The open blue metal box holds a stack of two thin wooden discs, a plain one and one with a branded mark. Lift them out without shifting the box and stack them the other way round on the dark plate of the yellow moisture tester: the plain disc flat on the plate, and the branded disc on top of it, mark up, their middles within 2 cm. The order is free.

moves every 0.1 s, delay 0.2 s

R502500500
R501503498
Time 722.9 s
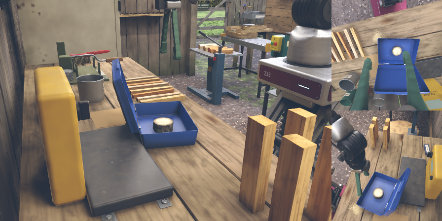C521 R505550494501600500538500408096e576427496

R500510494
R497521488500503500500
R495531482500506500500
R495537478500508501500
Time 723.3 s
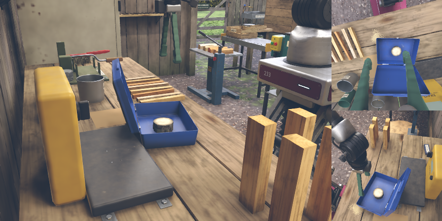C521 R504555491501600500536500407096e573429494

R495539476499510501500
R495539477499510501500
R495541479499510501500
R497540484500509501500
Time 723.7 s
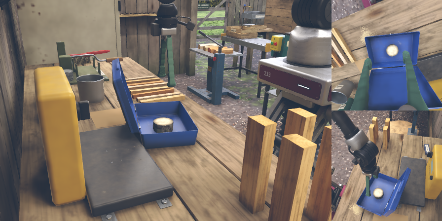C521 R501575480501600500521500402096e563439486

R499535491500506501500
R500527495499503501500
R500518499
R501510501
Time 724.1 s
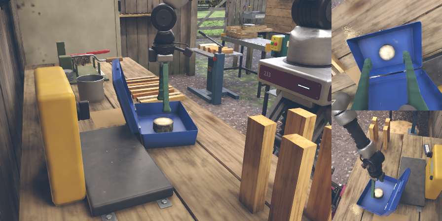C521 R500589476501600500513500401096e555449481

hold
hold
R502499501
hold
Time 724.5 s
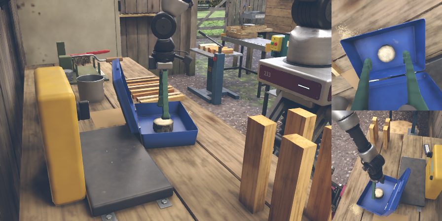C521 R500591476500600500514500401096e553451481

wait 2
R502498501
hold
R502499501
hold
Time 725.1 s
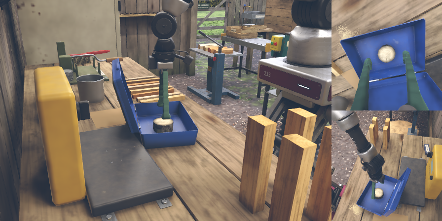C521 R500591476500600500514500401096e553451481

hold
R501505501500500500490
R501511501
R500517501
R500520501
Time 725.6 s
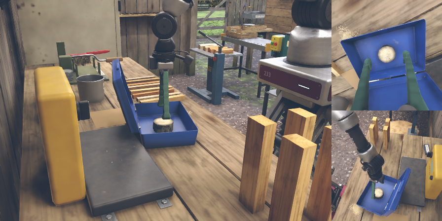C521 R500593476500600500514500401087e552452481

R501517500
R501510500
R502504501
hold
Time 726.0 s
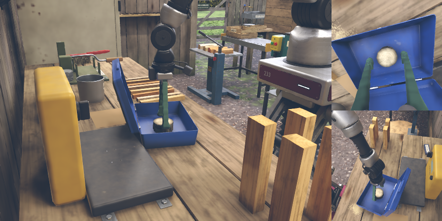C521 R500601476500600500514500401086e548458480

hold
R501499500500500501473
hold
hold
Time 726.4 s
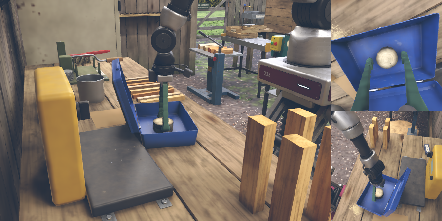C521 R500601476500600500514500401086e548458480

hold
hold
hold
R501499501500500500492
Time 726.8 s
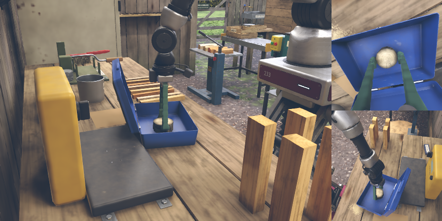C521 R500601476500600500514500401065e548458480

R501493501
R502486501
R502476501
R502470501
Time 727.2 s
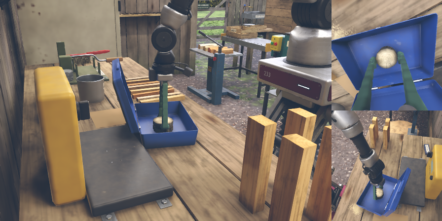C521 R500598476500600500514500401065e550456481

R502473501
R502480501
R501489500
hold
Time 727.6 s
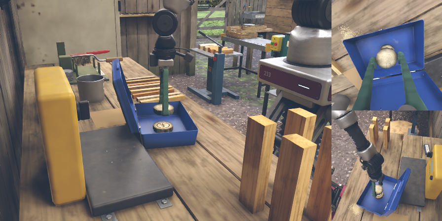C521 R500587476499600500514500401065e555448481

hold
hold
R502499490
R502499477
R502499462
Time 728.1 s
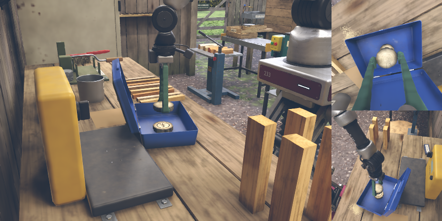C521 R500586475500600500514500401065e556448480

R501499452
R499499446
R497499445499500500500
R495499445
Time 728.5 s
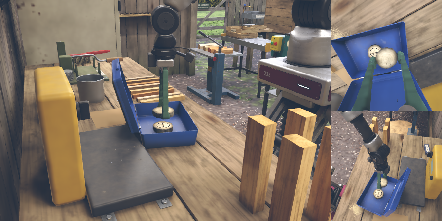C521 R499586455500600500514500401065e559452468

R492499446
R490499447e492543468
R487499448
R484500449
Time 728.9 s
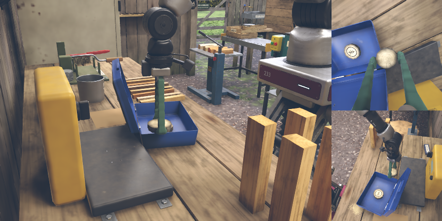C521 R495587434500600500514500401065e560461456

R481503452
R483515466
R487526478
R493526491
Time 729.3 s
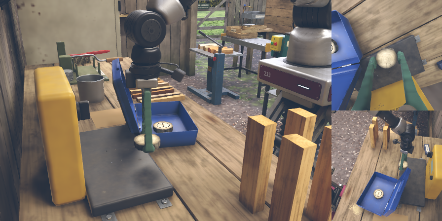C521 R486590411501600501514501401065e557478447

R499519499499500500521
R502509502
hold
hold
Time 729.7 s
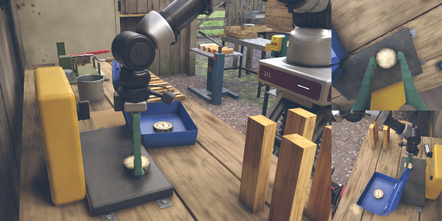C521 R484599408501600500514500401071e554488446

R503499503
hold
hold
hold
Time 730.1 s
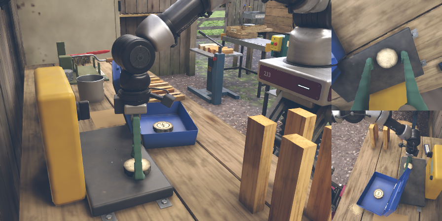C521 R484599408501600500514500401086e554488446

R502489501
R503479503
R510472510
R518471519
R521480531
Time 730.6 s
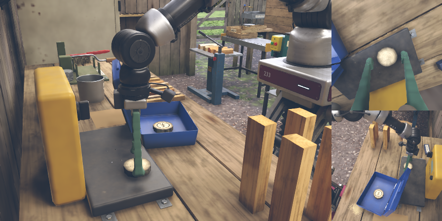C521 R484593409501600500514500401086e556480447

R520493542
R517499548
R514499550
R513499551
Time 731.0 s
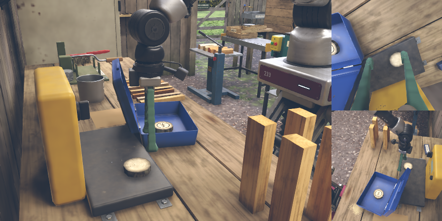C521 R493587426500600499514499401086e560463454

R512499551
R509500551
R508500551501500500500
R507499552
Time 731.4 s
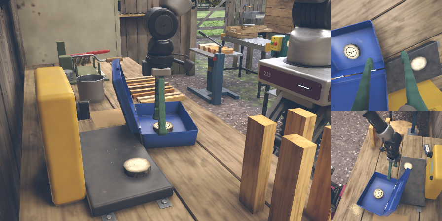C521 R498587445500600499514499401086e559454465

R505499550
R502502546
R500505538500500500500
R500508526
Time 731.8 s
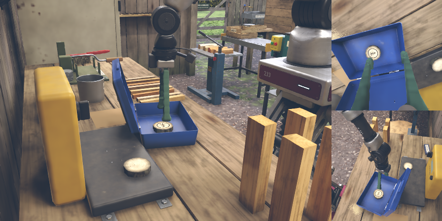C521 R500587469500600500514500401086e557449477

R500509514
R500506505
hold
hold
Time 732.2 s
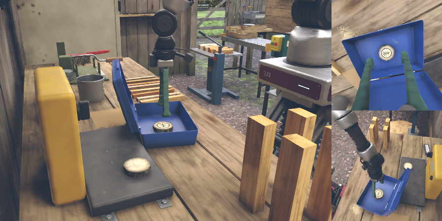C521 R500590476500600500514500401086e553451482

hold
R501507500
R501516500
R501524500
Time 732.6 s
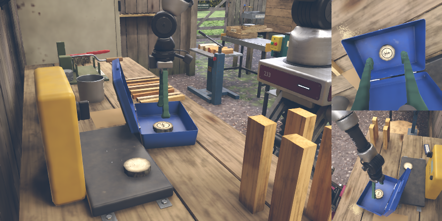C521 R500592476500600500514500401086e553451481

R501527500
R501523501
R501515501
R501507500
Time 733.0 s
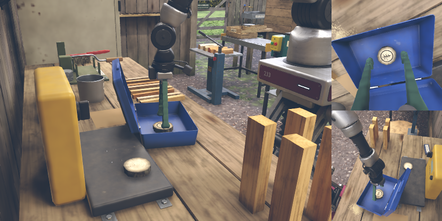C521 R500602476501600500514500401086e548459481

hold
R502499501
R502499501500500500473
hold
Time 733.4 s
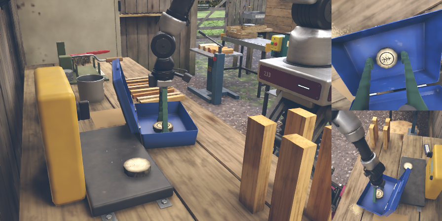C521 R500605476500600500514500401086e547461481

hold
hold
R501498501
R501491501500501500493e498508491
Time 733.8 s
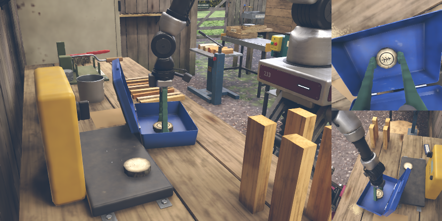C521 R500605476500600500514500401064e547461481

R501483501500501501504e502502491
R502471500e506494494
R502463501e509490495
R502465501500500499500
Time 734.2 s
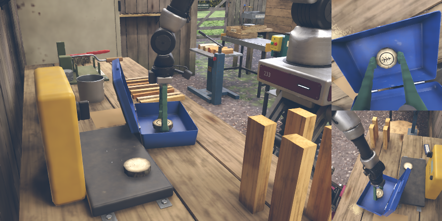C521 R500600476500600500513500401065e550455480

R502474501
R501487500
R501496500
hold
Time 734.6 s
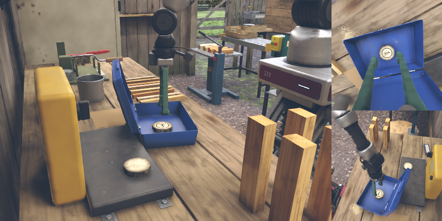C521 R500587476500600500513500401058e556448481

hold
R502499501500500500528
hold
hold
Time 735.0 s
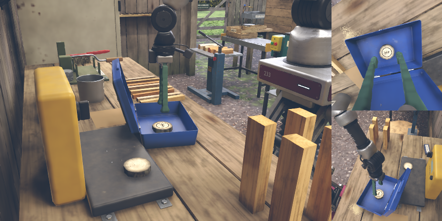C521 R500586476500600500513500401059e556448480

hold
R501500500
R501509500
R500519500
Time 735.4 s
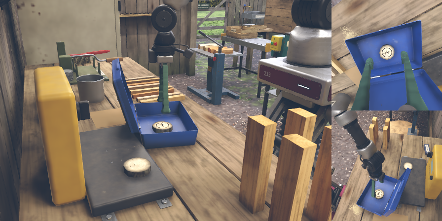C521 R500587476500600500513500401086e556448480

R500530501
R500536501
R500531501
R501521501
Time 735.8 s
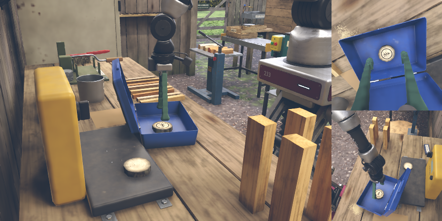C521 R499597476501600500513500401086e550456480

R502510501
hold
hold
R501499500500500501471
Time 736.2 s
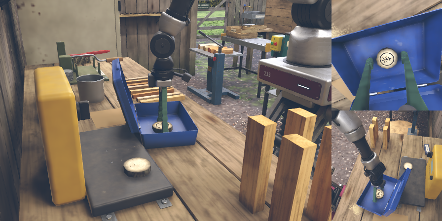C521 R499605476500600500513500401086e547461480

hold
hold
hold
R501498501
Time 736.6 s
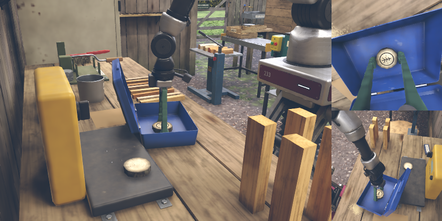C521 R499605476500600500513500401064e547461479

R501492501
R502484501500500500490
R502472501
R501464501
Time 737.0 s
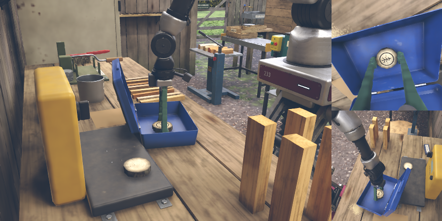C521 R499603476500600500513500401064e548458480

R502465501
R502473501
R501485501
hold
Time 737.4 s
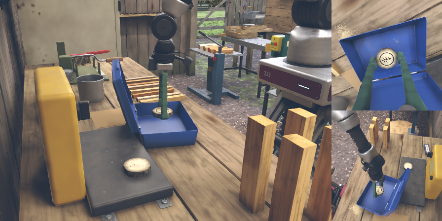C521 R499589476499600500513500401064e555449481

R501499500
hold
R502499500
R504499492
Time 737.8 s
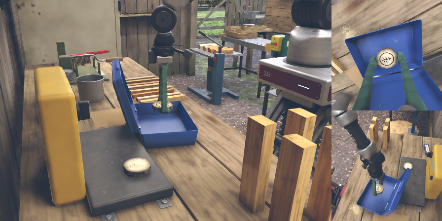C521 R499587476500600501513501401064e556448480

R506499481
R505499466
R503500454
R500500448
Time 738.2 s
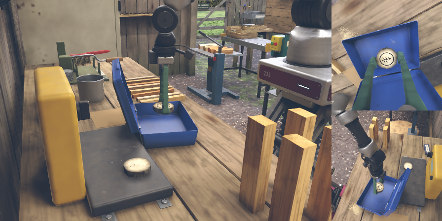C521 R500587470500600500513500401064e558449475

R496499448499500500500
R493498448
R491498449
R489499450
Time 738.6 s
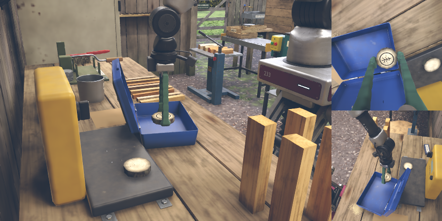C521 R498587444500600501513500401064e560455462

R486499451
R484499452
R483500453
R485508460
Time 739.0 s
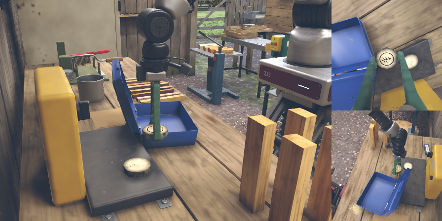C521 R492587425500600501513501401064e559467452

R487516469
R493519483
R499516494
R501509500
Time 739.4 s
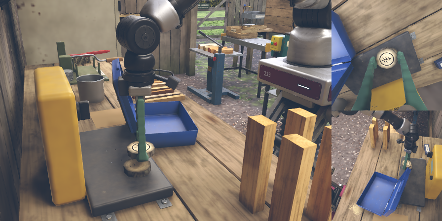C521 R484593408500600501513501401064e555483446

R502502502
hold
hold
R502499502500500500522
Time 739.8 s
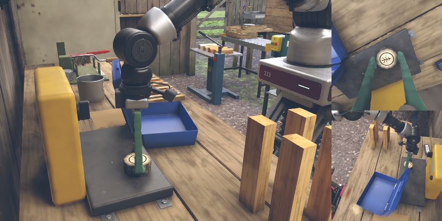C521 R484595407500600500513500401064e555484446

hold
hold
hold
R503498501
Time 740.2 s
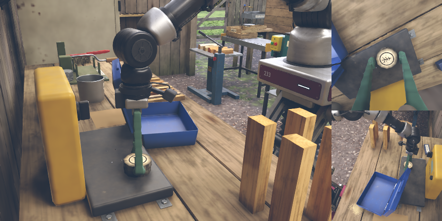C521 R484596407500600500513500401086e555485446

R503492501
R503485502
R505475504
R508468506
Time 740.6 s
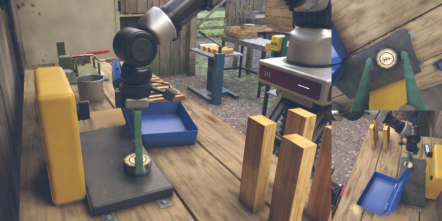C521 R484593407500600500513500401086e555482446

R515468510
R521473514e506487501
R520480514
R515487510
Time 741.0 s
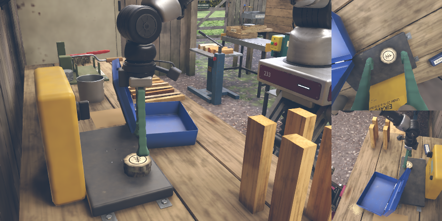C521 R490580411500600500513500401086e561468448

R508494506
hold
hold
hold
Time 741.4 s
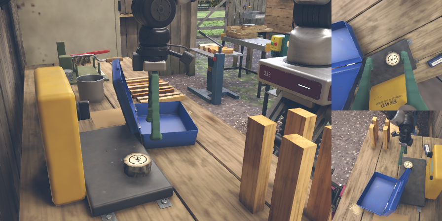C521 R493577414500600500513500401086e564463449

hold
hold
hold
hold
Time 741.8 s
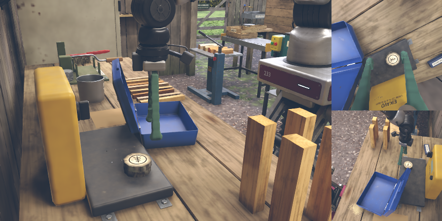C521 R493577414500600500513500401086e564463449

hold
hold
hold
hold
